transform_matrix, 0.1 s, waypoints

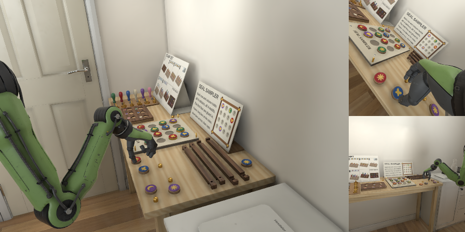R 451 -228 65, 0 0 -100, 95 -30 0, 47, tips 15 16 125, 24 78 126, 6 77 126, -10 41 66. Base. Camera -131 -828 561, 74 56 -39, 58 -81 -7
matrix: 0.301 0.954 0.003 0.451 0.954 -0.301 0.000 -0.228 0.001 0.003 -1.000 0.065; gripper: 0.047; thumb: 0.015 0.016 0.125; index: 0.024 0.078 0.126; middle: 0.006 0.077 0.126; ring: -0.010 0.041 0.066
base: 0.000 0.000 0.000

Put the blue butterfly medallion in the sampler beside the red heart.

matrix: 0.296 0.955 -0.001 0.450 0.955 -0.296 -0.002 -0.228 -0.002 -0.001 -1.000 0.056; middle: 0.006 0.078 0.126; ring: -0.010 0.041 0.065
